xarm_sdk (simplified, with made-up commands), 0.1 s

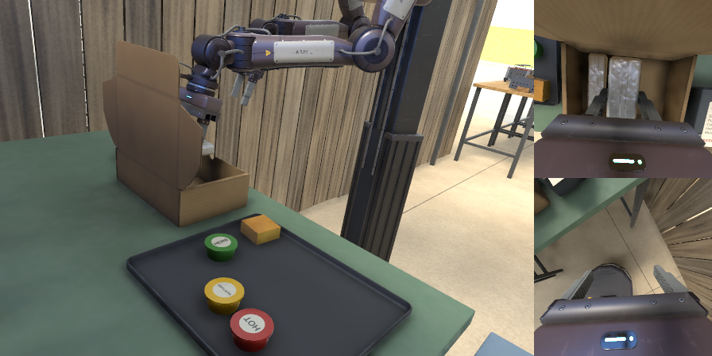R 332 -205 150, 26 0 -97, 0 -100 0, 110. L 551 168 116, 24 11 -96, 43 -90 0, 54. Base. Camera 675 997 408, -34 -86 -39, -94 32 11
right.set_servo_cartesian([331.7, -205.1, 150.2, -179.8, -15.0, -0.1])
right.set_gripper_position(850)
left.set_servo_cartesian([551.0, 167.9, 115.8, 179.9, -15.3, 25.8])
left.set_gripper_position(419)
base.move(0.0, 0.0, 0.0)

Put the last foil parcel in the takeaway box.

right.set_servo_cartesian([331.8, -205.3, 150.1, -179.8, -15.0, -0.1])
left.set_servo_cartesian([552.0, 167.5, 101.0, 179.9, -15.3, 25.8])
left.set_gripper_position(406)
base.move(0.0, -0.1, 0.0)
